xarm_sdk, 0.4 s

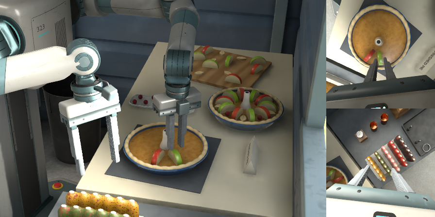R 577 -455 218, 15 -9 -99, -50 -87 0, 80. L 633 -130 92, 0 0 -100, 63 78 0, 22. Base. Camera 1140 -1304 958, -37 78 -51, 90 43 1
right.set_servo_cartesian([576.8, -454.9, 218.4, 179.9, -9.8, -29.9])
right.set_gripper_position(533)
left.set_servo_cartesian([632.7, -129.8, 91.8, -179.8, -0.2, 141.3])
left.set_gripper_position(148)
base.move(0.0, 0.0, 0.0)

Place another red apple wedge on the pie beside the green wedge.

right.set_servo_cartesian([576.9, -454.2, 218.7, 179.9, -9.8, -29.9])
left.set_servo_cartesian([629.5, -36.0, 119.9, -179.9, -0.2, 144.5])
left.set_gripper_position(228)
